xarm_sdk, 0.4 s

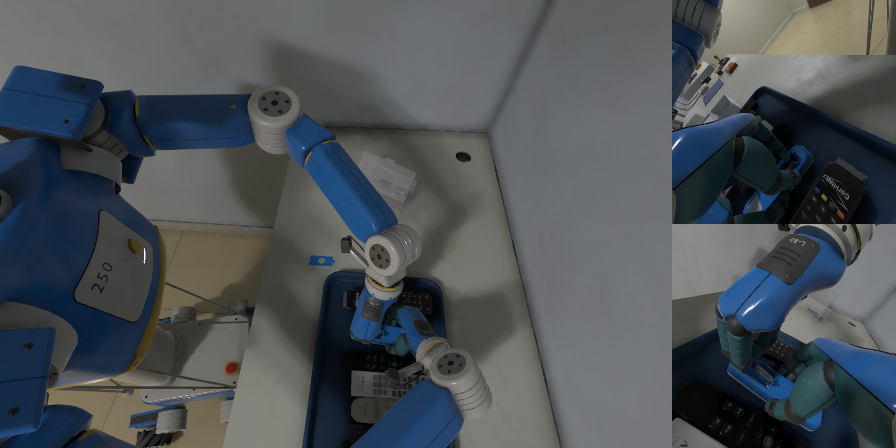R 583 -127 22, -33 8 -94, 23 97 0, 33, tips 15 23 124, 21 72 125, 4 71 125. L 534 -102 47, 8 15 -99, 46 87 17, 8, tips 15 -30 124, 15 -63 125, 6 -44 75. Base. Camera 465 -282 719, 5 54 -84, 99 -14 -3
right.set_servo_cartesian([583.4, -127.3, 21.6, 179.8, -19.9, 166.9])
right.set_gripper_position(294)
right.move_thumb(14.9, 23.3, 124.3)
right.move_index(21.4, 71.9, 125.1)
right.move_middle(4.2, 71.0, 125.3)
left.set_servo_cartesian([534.1, -102.2, 46.6, 170.1, 0.0, 152.2])
left.set_gripper_position(74)
left.move_thumb(15.1, -30.1, 124.2)
left.move_index(15.2, -63.1, 124.9)
left.move_middle(6.4, -43.8, 74.7)
base.move(0.0, 0.0, 0.0)

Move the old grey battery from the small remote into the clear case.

right.set_servo_cartesian([583.5, -127.4, 21.3, 179.9, -20.0, 166.8])
right.set_gripper_position(160)
right.move_thumb(16.5, 47.6, 117.2)
right.move_index(20.8, 57.4, 121.3)
right.move_middle(3.8, 61.0, 121.5)
left.set_servo_cartesian([534.1, -101.9, 33.1, 170.2, 0.0, 152.3])
left.set_gripper_position(72)
left.move_thumb(15.3, -30.4, 124.2)
left.move_index(14.8, -63.6, 125.0)
left.move_middle(6.3, -43.7, 74.7)
base.move(-0.1, 0.2, 0.0)
